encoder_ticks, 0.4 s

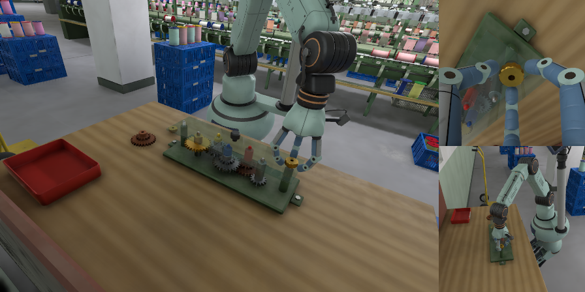R joints -47 24 91 -9 58 42, 349 374 117, 0 -1 -100, 99 15 0, 38, tips 0 -27 146, 23 13 147, -23 13 146. Torso joints 227. Base. Camera 841 449 446, -72 -42 -55, -54 84 8
1517,2322,3089,1950,2710,2528,38,0,-27,146,23,13,147,-23,13,146,227,0,0,2048

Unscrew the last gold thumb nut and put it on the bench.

1516,2322,3090,1948,2709,3110,37,0,-26,146,23,13,147,-23,13,146,227,0,0,2048
